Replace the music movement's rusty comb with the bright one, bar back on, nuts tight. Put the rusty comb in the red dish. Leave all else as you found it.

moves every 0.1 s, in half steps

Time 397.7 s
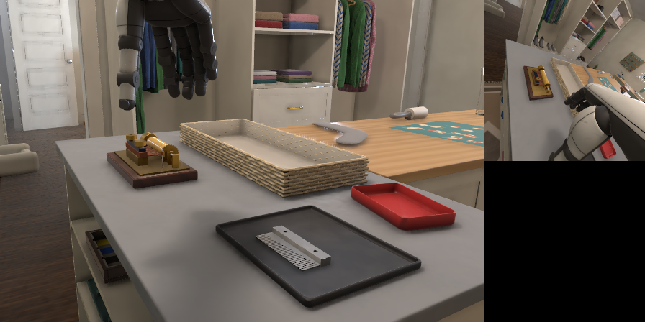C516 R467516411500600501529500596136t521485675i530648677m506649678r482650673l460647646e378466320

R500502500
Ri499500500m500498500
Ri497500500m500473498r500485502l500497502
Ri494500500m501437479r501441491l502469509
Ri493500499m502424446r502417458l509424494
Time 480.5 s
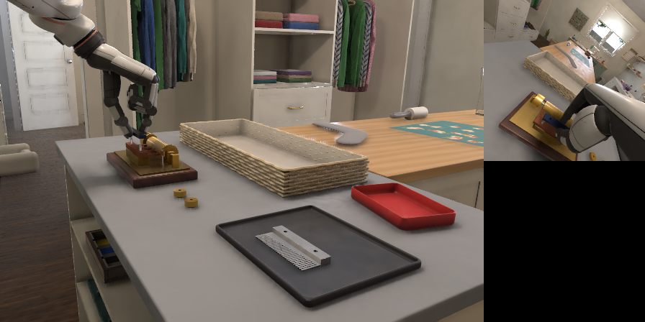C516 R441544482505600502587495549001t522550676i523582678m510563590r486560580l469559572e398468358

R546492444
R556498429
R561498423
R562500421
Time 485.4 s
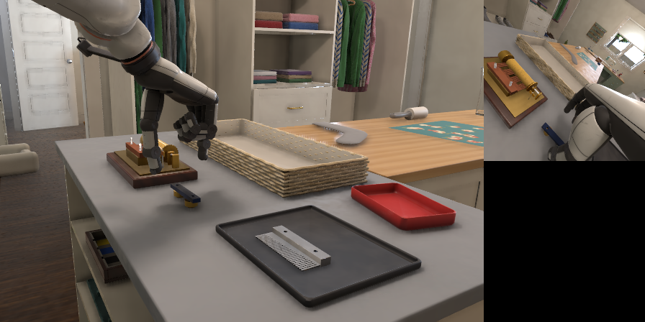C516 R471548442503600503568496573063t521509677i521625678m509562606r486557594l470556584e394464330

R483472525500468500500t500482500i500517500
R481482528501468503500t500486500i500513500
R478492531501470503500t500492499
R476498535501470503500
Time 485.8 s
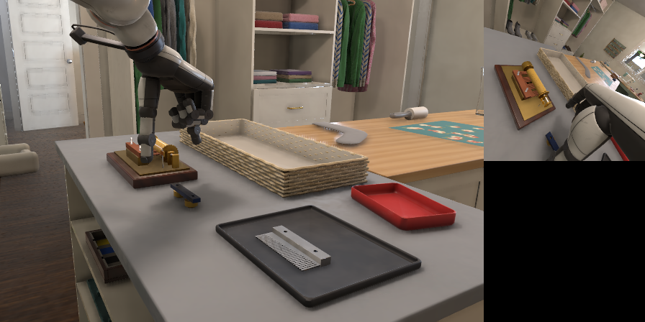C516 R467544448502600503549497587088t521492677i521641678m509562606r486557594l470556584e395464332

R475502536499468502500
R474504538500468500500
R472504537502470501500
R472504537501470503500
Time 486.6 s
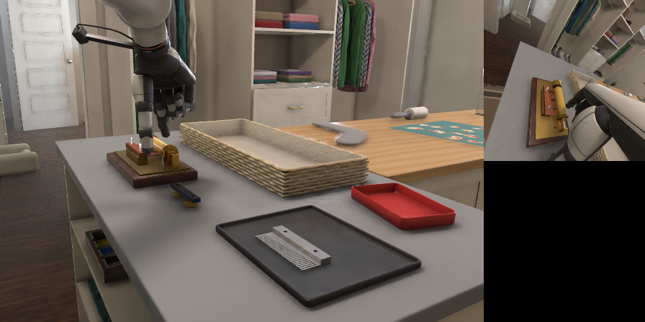C516 R455544465501600501502499600089t521491676i521641678m509562606r486557594l470556584e404465345

R472504537501470503500
R473504535501470503500
R473504535500470500500
R472502537500470500500
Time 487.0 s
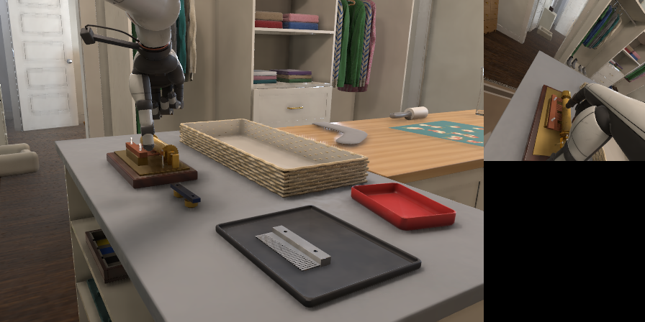C516 R449545474501600501479499598089t521491676i521641678m509562606r486557594l470556584e408468353

R472502537501468503500
R475504536501470503500
R478504531499474502500
R480502525500478500500
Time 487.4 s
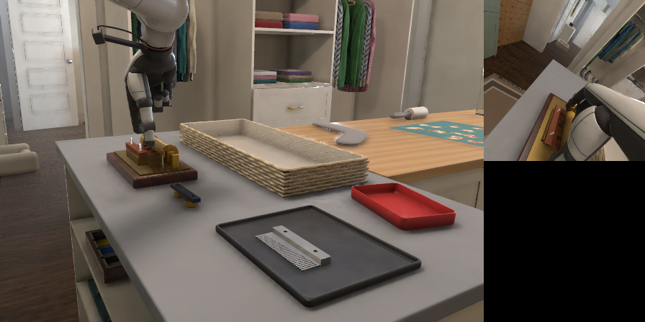C516 R444545481500600500458500591089t521491676i521641678m509562606r486557594l470556584e412471363

R484502520502482501500
R488500514501488503500
R495500507
R499502502500498500500
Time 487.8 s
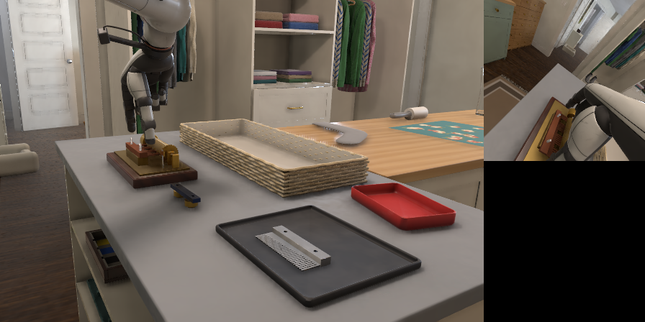C516 R442545484500600500451500587089t521491676i521641678m509562606r486557594l470556584e414474368

R499502497
hold
hold
hold
R495502497503500495500
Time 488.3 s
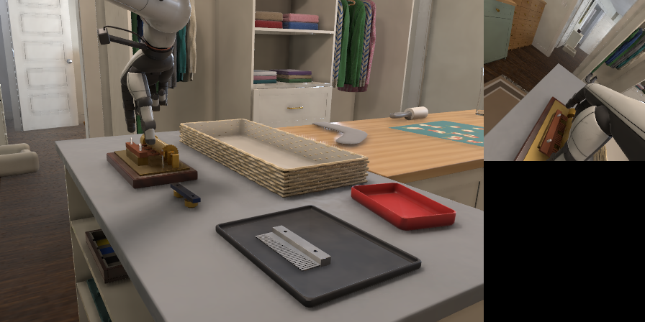C516 R442545484500600500451500587089t521491676i521641678m509562606r486557594l470556584e414474368

R489502495507500490500
R487506494510500485500
R492514494511500481500
R493516495511500481500
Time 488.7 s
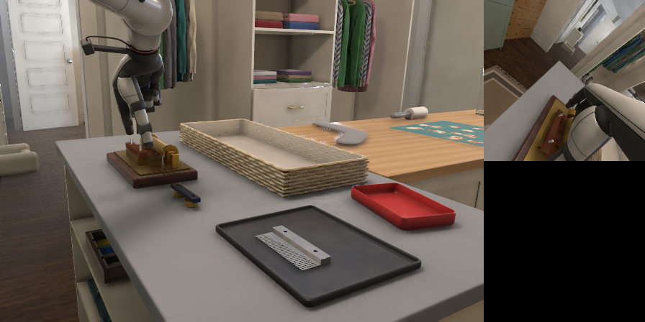C516 R441547484512599507451500587089t521491676i521641678m509562606r486557594l470556584e410471362

R493516495509498484500
R496518495508498488500
R499520497505500493500
R499522497
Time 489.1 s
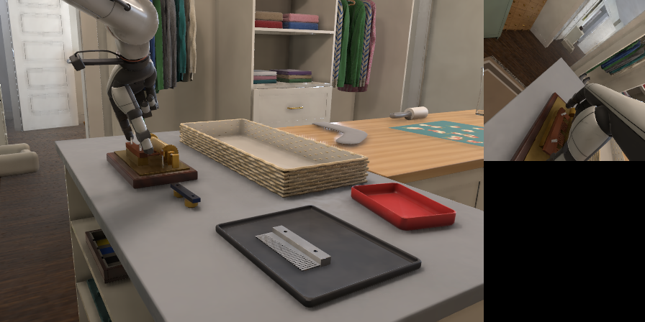C516 R440551484519597511451500587089t521491676i521641678m509562606r486557594l470556584e407469358

R499522497
R499516497
hold
hold
Rt500504501i500498500
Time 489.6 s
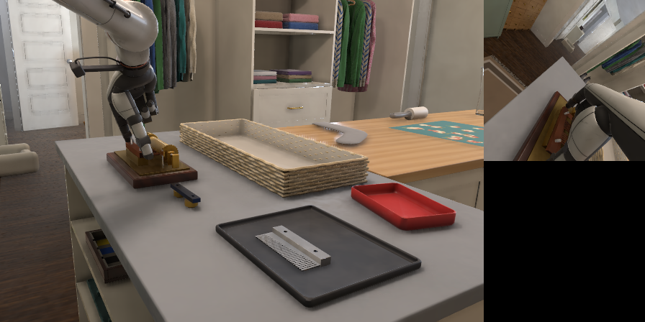C516 R440553484519597511451500587089t521491676i521641678m509562606r486557594l470556584e407469359

Rt500510501i500492500
Rt500513500i500489500
Ri500490499
Rt500499500i500499500r500500499
